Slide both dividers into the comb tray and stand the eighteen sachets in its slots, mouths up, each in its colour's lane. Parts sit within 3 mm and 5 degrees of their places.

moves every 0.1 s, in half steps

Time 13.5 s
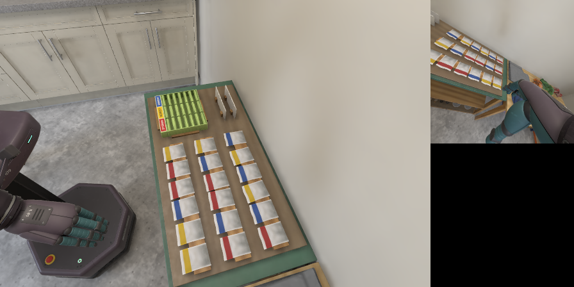C555 R425632283500600500600500496096t515488623i521606624m504606625r487607622l472604602e324533290

R498500500
B503501505
B511503519
B522505537
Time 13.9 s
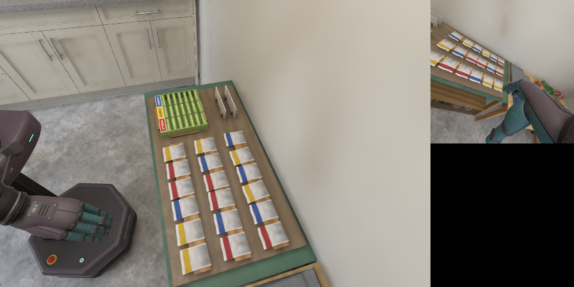C555 R428632287500600501600500500096t515488623i521606624m504606625r487607622l472604602e326533291

R505500503 B532508554
B538510563
B539511566
B537510562
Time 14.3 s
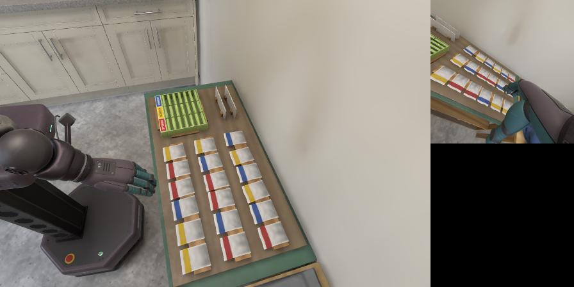C555 R451633312500600500598500517096t515488623i521606624m504606625r487607622l472604602e347533297

B530508553
B521506538
B510503519
hold
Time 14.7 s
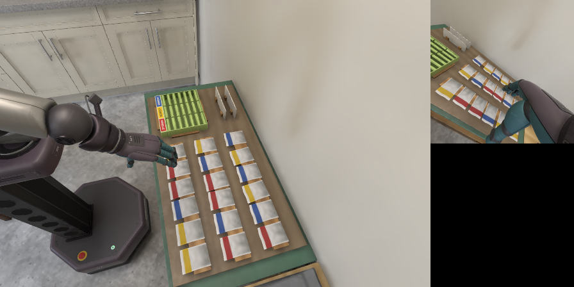C555 R460632327500600500596500527096t515488623i521606624m504606625r487607622l472604602e361533303

hold
hold
hold
hold
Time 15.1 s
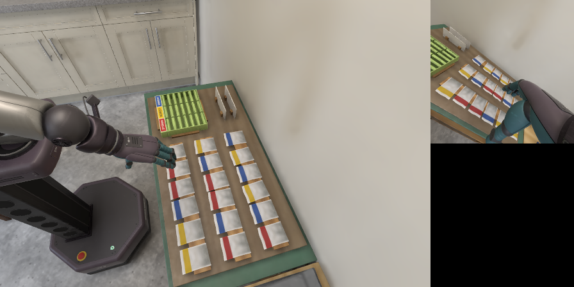C555 R459632326500600500596500526096t515488623i521606624m504606625r487607622l472604602e360533303

hold
hold
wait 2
Ri501500500m501500500r500484501l500495502
Ri502500500r500456492l502471507
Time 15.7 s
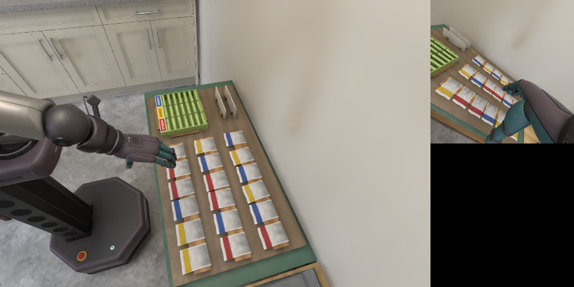C555 R459632327500600500596500526096t515488623i521606624m504606625r487604622l472603603e361533303

Rm502500500r502437465l506442492
Ri502500500r503451448l507441464
Rr503476456l505465455
Rr501496478l501492466
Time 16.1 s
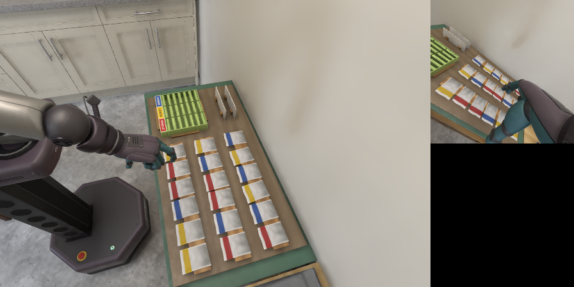C555 R459632327500600500596500526096t515488623i523605624m506606625r490541581l479540585e360533303

Rl500500485
Rt500503501i500496501m500496500r500501496l501500494
R505500511500498500500t500512501i500485501m500488500
R510502526500494500500m500488500l500500499
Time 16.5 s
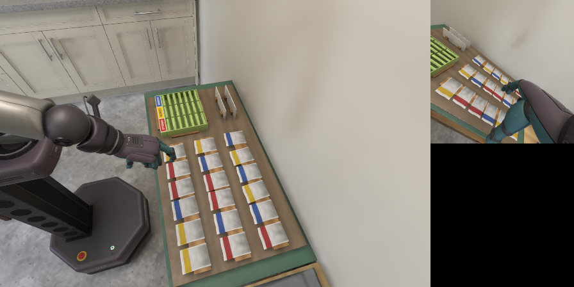C555 R459632327500600500596500526095t515491624i524600626m506602625r490540567l479539560e361533303

R523506552500490500500t500513500i500489500m500488500
R535510578500486500500t500511500i500490500m500488500
R546516600500484500500t500513500i500488500m500488500
R552518616500482500500t500514500i500489500m500488500
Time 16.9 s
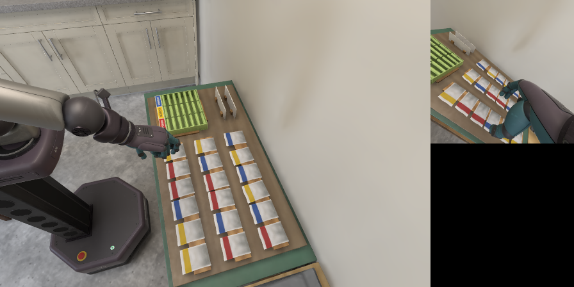C555 R464634337500600500595500533063t515507624i524584626m506586625r490540567l479539560e369533305

R555522625500482500500t500512500i500489500m500488500
R556522629500482498500t500510500i500488500m500488500
R558524629500484498500t500509500i500494500m500489500
R558526629500486498500t500508500i500494500m500495500
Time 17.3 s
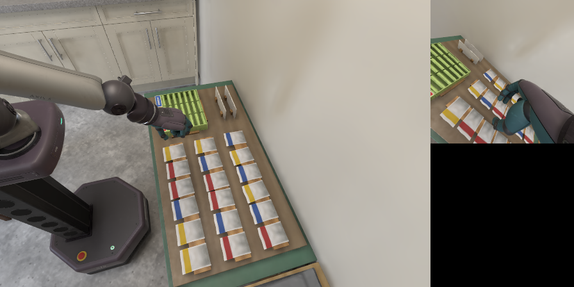C555 R472637354499600500591500541038t515519624i524571626m506573625r490540567l479539560e385534312

R558528629500488498500t500503500m500496500
R556528629500490498500t500499500i500499500m500499500
R557530627500492498500t500503499i500497499m500496499r500500499l500500499
R555530627500494500500t500502500i500500499m500499500l501500500
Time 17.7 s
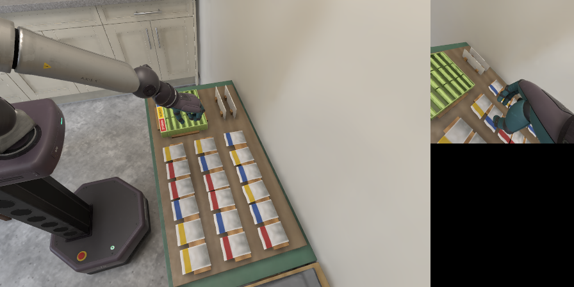C555 R483643377500600500588500547029t515524624i524568626m506568625r490540566l479539560e400537324

R557532627500494500500t500502500e581540586
R555534627i500501500e576544588
R557534625e572550591
R555536625500500498500e565554596
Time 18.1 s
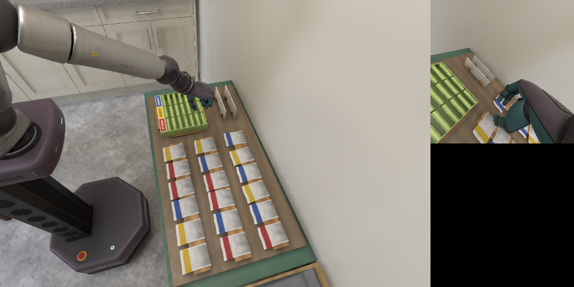C555 R493648397499600500587501549027t515526624i524568625m506567625r490540566l479539560e413544338

R555538625
R555542623500504498500
R556544621500506498500
R556550619500508498500
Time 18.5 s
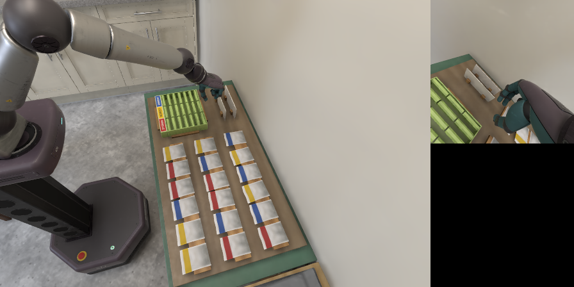C555 R502655417499600500588501548027t515526624i524568625m506567625r490540566l479539560e422554354

R554556617500512498500
R551564612500518498500
R543570597500524498500
R533572577500530498500
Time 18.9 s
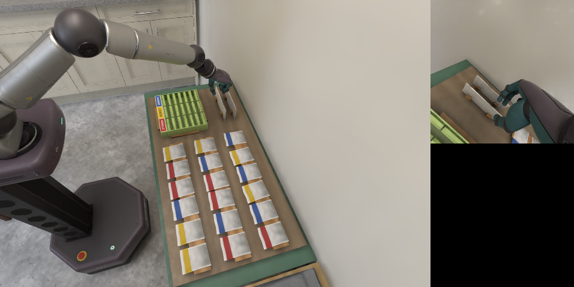C555 R510665435499600500591501541027t515526624i524568625m506567625r490540566l479539560e428568371

R521560549500528498500
R510546526500524498500
R505526509
R500512502500508498500
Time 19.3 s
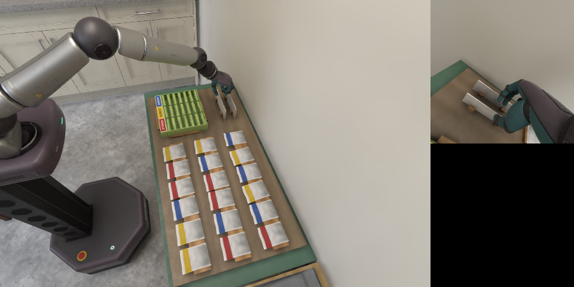C555 R513673442499600500596501528027t515526624i524568625m506567625r490540566l479539560e427578383

hold
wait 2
R501498496
hold
R499506496t500505500i500496500m500495500
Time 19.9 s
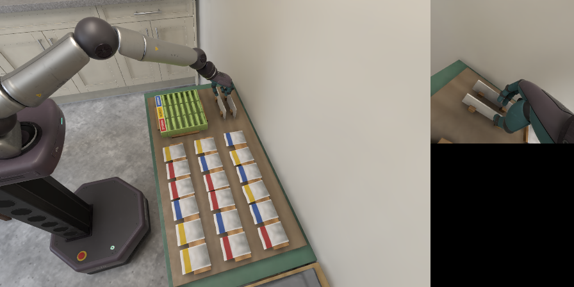C555 R513674442500600500596500527027t515526624i524568625m506567625r490540566l479539560e427578384

R499524494
R497540493t500505500m500495500
R499548494t500504500i500496500m500495500
R499544496t500504500m500495500
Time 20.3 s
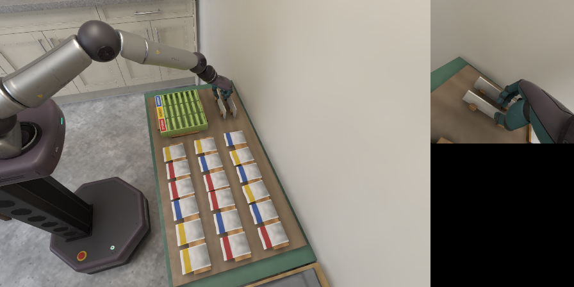C555 R513678441500600500596500527018t515531624i524564625m506562625r490540566l479539560e427581384

R498534498t500504500i500496500m500495500
R498524498t500504500i500496500m500495500
R498512498t500504500i500496500m500495500
Rt500504500i500496500m500495500
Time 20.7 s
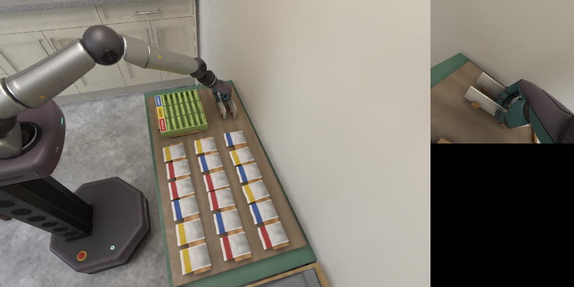C555 R513684441500600500596500526006t515536624i524559625m506555626r490540566l479539560e428584385

Rt500504500i500496500m500495500
Rt500505500i500496500
Rt500499500i500496500m500500499
Ri500495500
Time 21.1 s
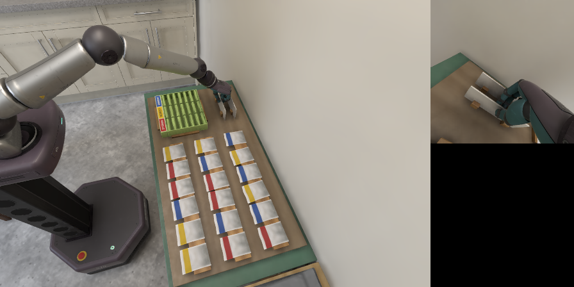C555 R513684441500600500596500527001t515538625i524554625m506553626r490540566l479539560e428584386

Rt500508497i499498499m500495497
Rt501518494i498495497m500491496r500500497l500500498
Rt502526490i497493496m499488495l500500497
R498492498i498491496m499488494
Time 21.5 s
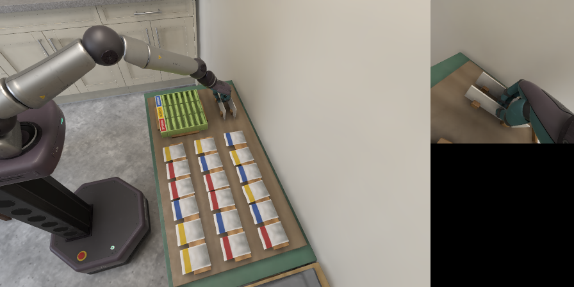C555 R513684441500600500596500527000t515540624i523553625m507552625r490540564l479539558e428584386

R498480498m498487493r500500497l501500497
R498460498e500480488
R496434497500498500500m498486493r500500497l501501498e499464476
R492418497500490500500r500500497l500500498e499452465
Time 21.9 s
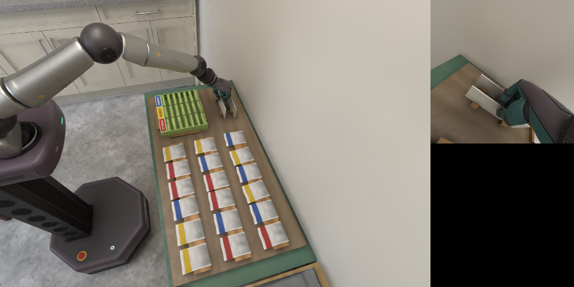C555 R513680441500600500596500527000t514540624i523553625m502552625r491540561l480539555e428581384

R484422498500476498500
R478438497500462498500r499501497l500500498
R474454496500454498500
R474466496500450498500
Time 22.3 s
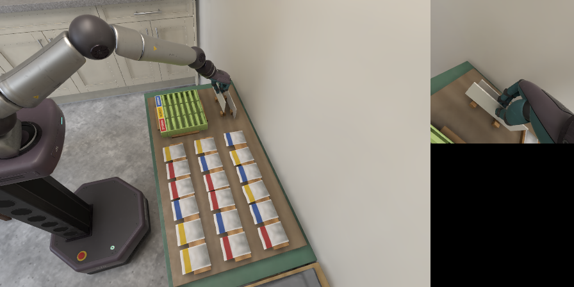C555 R511669441501600500591499542000t516540624i524553625m508551626r490541558l479539553e428573376

R472474496500450498500m497488493r500501499l500501499
R472478496500448498500
R472480496500448498500
R470482496501448496500r500501499l500501499
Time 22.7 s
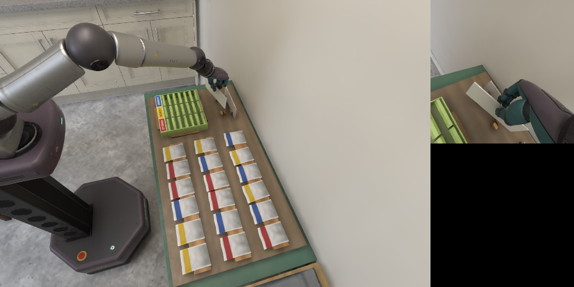C555 R506666441502600500575499566000t516540624i524553625m507551626r490541557l479540552e432573364

R468482496501450496500
R464482495501450496500
R460482494500450498500
R454484496500448498500
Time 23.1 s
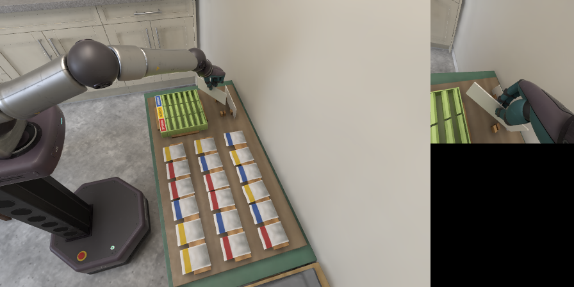C555 R501663441504600500555497584000t516540624i524553625m507551626r490542556l478541551e436576352

R448484495500448498500
R438484493502448498500
R430484492502450498500e510528441
R418484492502450498500e506524442
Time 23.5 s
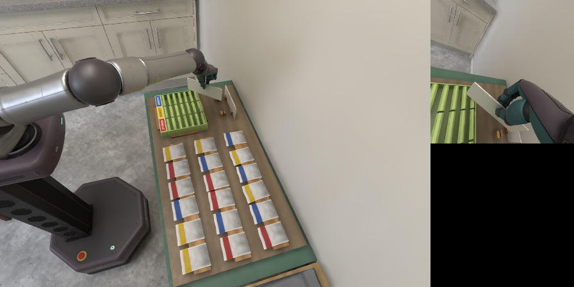C555 R493661440505600502529496596000t516540624i524553625m507551626r490542556l478541551e438580343

R404486492500450498500
R394492491500448498500
R392502491500448498500i498491496m498487492r499501499l500501500
R400518492502450498500
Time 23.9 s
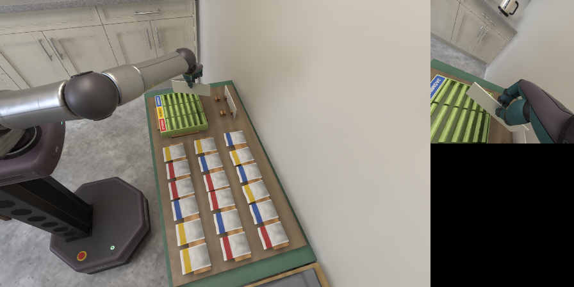C555 R477660439506600504501496600000t516540624i524553625m507551625r490542556l478541551e438582335

R418538492502454500500
R440550496502460500500
R464552497500470500500
R480544497500480500500
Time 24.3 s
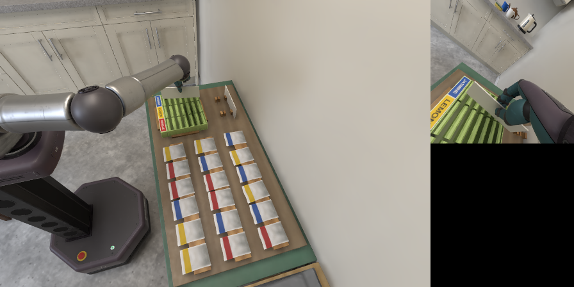C555 R467665438505600506480495598000t517540624i524553625m509551625r489543556l478542551e439589332

Rt499522490m496487492
hold
R498502500
hold
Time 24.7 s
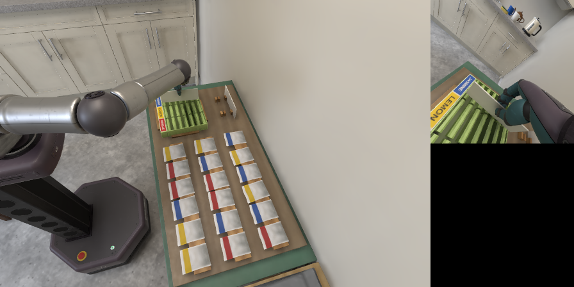C555 R465670438505600506474495596000t517539624i524553625m508551625r489543556l478542551e440592332

Ri497492497
hold
hold
R498498498
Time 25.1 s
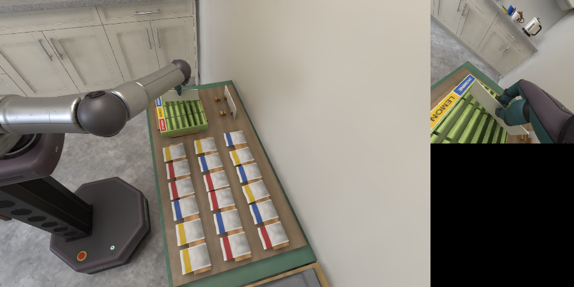C555 R465670438505600506474495596000t517540624i523554625m508550625r489543556l478542551e440592332

R497496495
hold
hold
hold
hold
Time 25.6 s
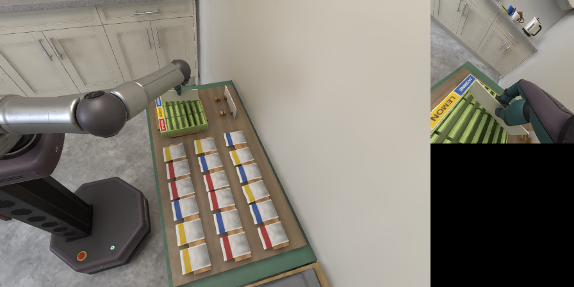C555 R465670438505600506474495596000t517540624i523554625m508550625r489543556l478542551e440592332

R500500500500486500500
R500502502498474498500
R501504504498464498500
R501504504496464497500t499522491m496486492e510538530
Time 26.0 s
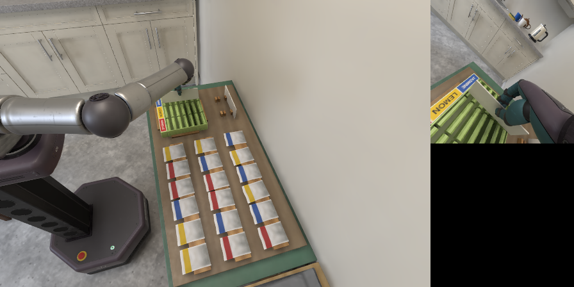C555 R465670439505600506462496592000t517540624i523554625m508550625r489543556l478542551e441595334

R502504502498474498500
hold
R500502498
R498502498500498500500
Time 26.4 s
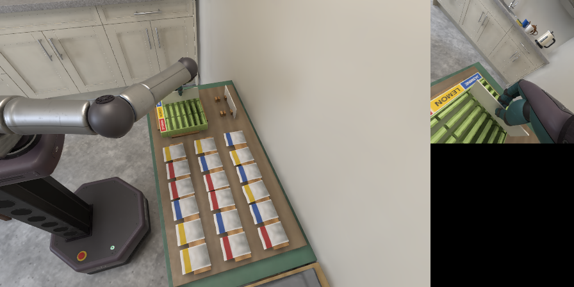C555 R466671439505600506454497589000t517540624i523554625m508550625r489543556l478542551e442598336

R498504498
R498506498
R498506498500500498500
R498506498
